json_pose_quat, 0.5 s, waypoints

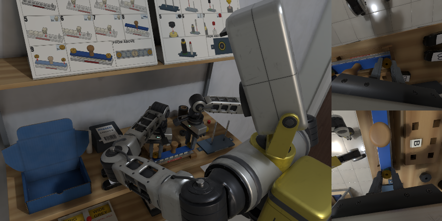R 425 -192 67, 0 0 -100, 100 -9 0, 24. L 462 -23 68, 0 0 -100, 61 80 0, 24. Base. Camera -123 526 774, 60 -60 -52, -66 -75 9
{"right": {"position": [0.425, -0.192, 0.067], "rotation": [0.002, 0.740, 0.673, 0.000], "gripper": 0.024}, "left": {"position": [0.462, -0.023, 0.068], "rotation": [0.002, 0.320, 0.947, 0.000], "gripper": 0.024}, "base": [0.000, 0.000, 0.000]}

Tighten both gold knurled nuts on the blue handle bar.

{"right": {"position": [0.425, -0.191, 0.067], "rotation": [0.001, 0.977, 0.215, 0.000], "gripper": 0.000}, "left": {"position": [0.462, -0.024, 0.068], "rotation": [0.001, 0.750, 0.662, 0.000], "gripper": 0.000}}
